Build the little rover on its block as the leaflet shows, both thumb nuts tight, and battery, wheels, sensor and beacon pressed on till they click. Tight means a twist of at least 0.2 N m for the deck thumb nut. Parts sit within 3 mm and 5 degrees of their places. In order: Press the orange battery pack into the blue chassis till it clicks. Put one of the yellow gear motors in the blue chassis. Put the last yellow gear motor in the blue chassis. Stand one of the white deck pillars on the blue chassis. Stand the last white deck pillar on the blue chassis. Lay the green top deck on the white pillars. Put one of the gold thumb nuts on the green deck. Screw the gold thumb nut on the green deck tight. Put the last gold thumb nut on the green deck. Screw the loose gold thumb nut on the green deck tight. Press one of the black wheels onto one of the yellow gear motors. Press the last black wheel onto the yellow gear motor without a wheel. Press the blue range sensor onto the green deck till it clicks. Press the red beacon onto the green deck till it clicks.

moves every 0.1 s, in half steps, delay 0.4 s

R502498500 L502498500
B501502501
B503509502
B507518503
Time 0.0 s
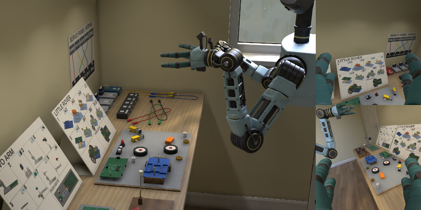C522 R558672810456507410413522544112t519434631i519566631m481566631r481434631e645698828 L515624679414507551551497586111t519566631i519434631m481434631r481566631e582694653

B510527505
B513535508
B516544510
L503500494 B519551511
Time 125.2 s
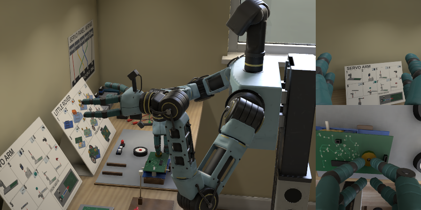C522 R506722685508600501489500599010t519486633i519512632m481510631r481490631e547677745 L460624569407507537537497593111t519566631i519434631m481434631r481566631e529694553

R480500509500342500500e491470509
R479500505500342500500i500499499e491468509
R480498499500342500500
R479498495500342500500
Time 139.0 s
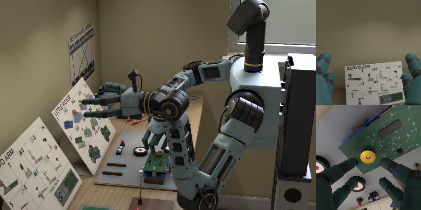C522 R498721687486598513432500427037t518474631i519527631m481526631r481474631e542664748 L460624569407507537537497593111t519566631i519434631m481434631r481566631e529694553

R502518503t500511500i500487500m500488500r500512500
R503510500t500511500i500487500m500488500
Rt500511500i500492500m500490500r500511500
R503502500t500507497i500486494m500489495r500511495
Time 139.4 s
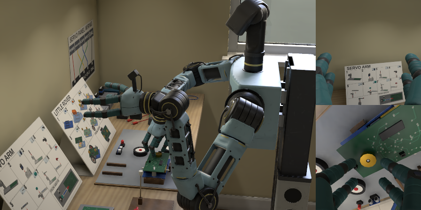C522 R498724687486598513432500427035t518474631i519525631m481525631r481475631e542665748 L460624569407507537537497593111t519566631i519434631m481434631r481566631e529694553

Rt500519490i500467481m500473484r500527484
R501502502500504500500t500530481i500454465m500463470r500537470
R505500504500522500500t500530481m500469474r500531474
R508500504500542500500t501533480i500453464m500468473r500532474
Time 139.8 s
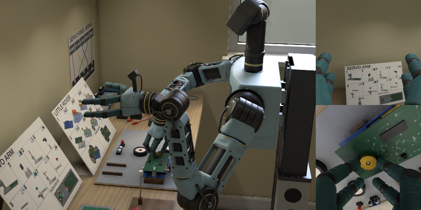C522 R499725688486598513432500427021t518482632i519519632m481512630r481488630e542666748 L460624569407507537537497593111t519566631i519434631m481434631r481566631e529694553

R509500506500560500500t501532481m500468474e492506489
R509500506502568499500
R511500505502572499500
R511500505502568499500
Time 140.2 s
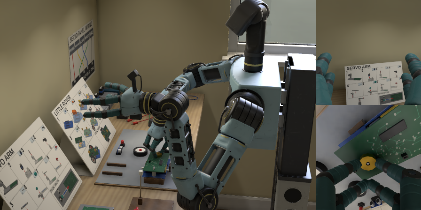C522 R499725688487598514426499433018t518483630i519517631m481505626r481495626e542667748 L460624569407507537537497593111t519566631i519434631m481434631r481566631e529694553

R508500504500550500500
hold
hold
hold
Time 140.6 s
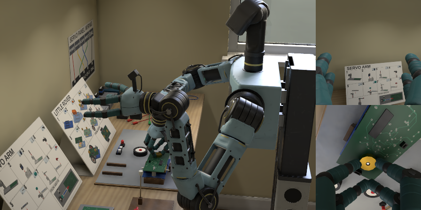C522 R500725689493598518406500465018t518483630i519517631m481504626r481495626e541668746 L460624569407507537537497593111t519566631i519434631m481434631r481566631e530694553

R503500500502504499500
hold
hold
hold
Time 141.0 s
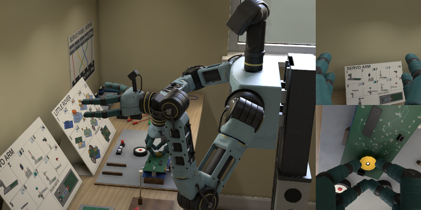C522 R501725689495598518403499476018t518482630i519517631m481504626r481495626e541669746 L460624569407507537537497593111t519566631i519434631m481434631r481566631e530694553

Rt501518493i500472486m500482489r500518489
Rt501500500i500499500m500501500r500501500
Rt500498500i500502500m500502500r500498500
Rt500496500i500504500m500504500r500496500
Rt500493500i500507500m500511502r500488502
Rt500492500i500508500m500514503r500486503
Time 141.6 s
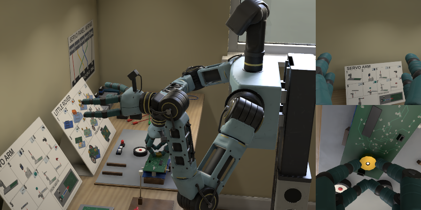C522 R501725689495598518403500476019t518482630i519517631m481505626r481495626e541669745 L460624569407507537537497593111t519566631i519434631m481434631r481566631e530694553

Rt501496500i500508500m500514503r500486503
Ri500507500m500510502r500490502
Rt501501501m500507502r500493502
hold
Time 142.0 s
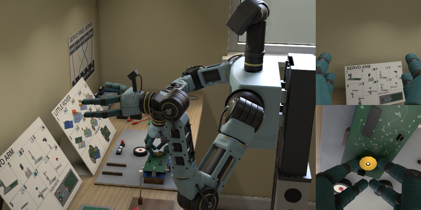C522 R501725689496598519403500477027t518478630i519521631m481510627r481490627e541669745 L460624569407507537537497593111t519566631i519434631m481434631r481566631e530694553

hold
R502474503t500502500i500497500m500497500r500503500
R507454510t500499500i500499500m500502500r500498500
R523454540501502502500i500499500
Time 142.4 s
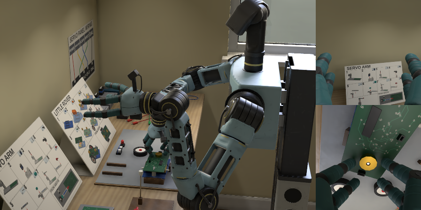C522 R501725689496598519403500477038t519473631i519528631m481523630r481477630e541669745 L460624569407507537537497593111t519566631i519434631m481434631r481566631e530694553

R542476573504506502500
R563502607506508501500m500502500r500498500
R572520628506510501500
R579528637506510501500
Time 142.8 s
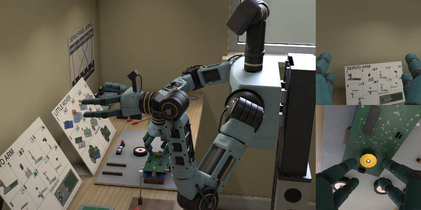C522 R501721690496598519403500477038t519474631i519528631m481525631r481475631e542667747 L460624569407507537537497593111t519566631i519434631m481434631r481566631e530694553

R582532641507510500500
R582532641507510500500
R580532639507510500500
R576530632507510500500
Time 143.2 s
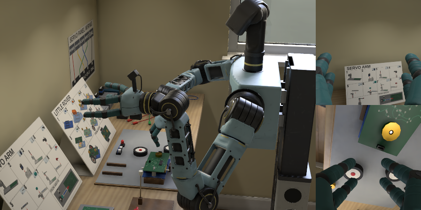C522 R510721706495598521402499481039t519473631i519528631m481527631r481473631e559663760 L460624569407507537537497593111t519566631i519434631m481434631r481566631e530694553

R569526620507508500500
R556520593504506499500
R539514566504504499500
R522506536
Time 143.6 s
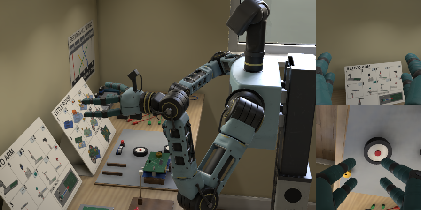C522 R523727729496597524401499486039t519473631i519528631m481527631r481473631e581654768 L460624569407507537537497593111t519566631i519434631m481434631r481566631e530694553

R511502516502502499500
hold
hold
hold
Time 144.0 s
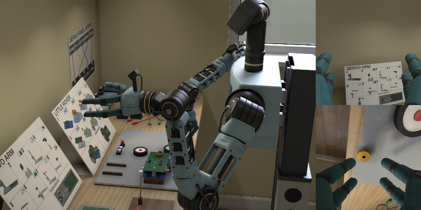C522 R531730743497596527401499489039t519473631i519528631m481527631r481473631e591648768 L460624569407507537537497593111t519566631i519434631m481434631r481566631e530694553

hold
hold
R500500497
hold
R500500497
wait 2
